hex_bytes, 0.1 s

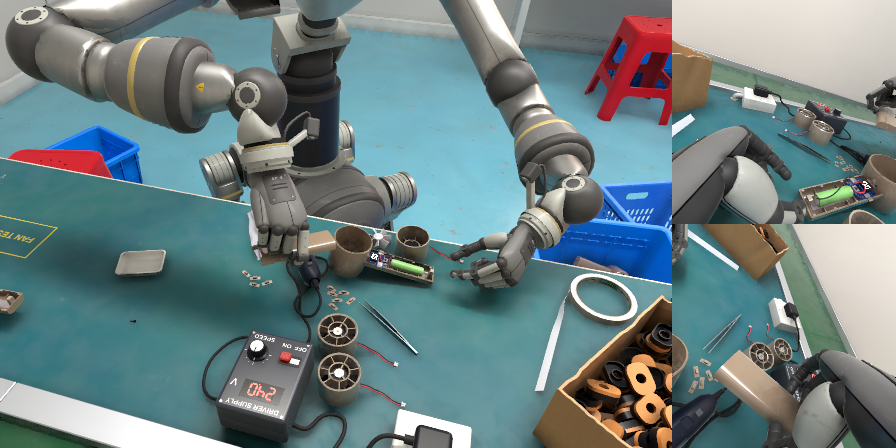R -61 461 473, -13 99 -2, 45 4 -89, 17, tips 14 18 91, 14 59 91, 5 37 55, -8 35 48, -18 34 44. L 189 526 518, -86 49 17, 19 -1 98, 14, tips 13 -19 104, 13 -55 105, 5 -36 62, -8 -33 56, -18 -33 50. Camera 1316, 1 65 76, 100 -2 0

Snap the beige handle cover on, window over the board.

8A27E87E08137F68E6F8B800800800800800800800800800800800800800800800800800800800800800E688007F180080080F801800800800800800800800800800
